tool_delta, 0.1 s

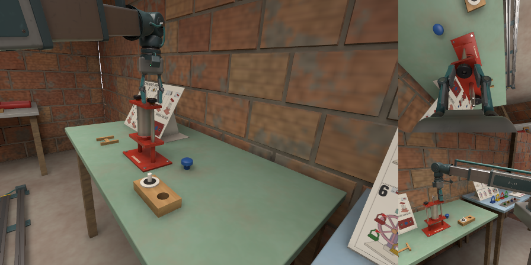R -157 105 685, 0 100 0, -92 0 -39, 41. Base. Camera 353, 2 30 95, 100 -5 0

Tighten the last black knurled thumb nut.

R500500500500500426500 B500500500
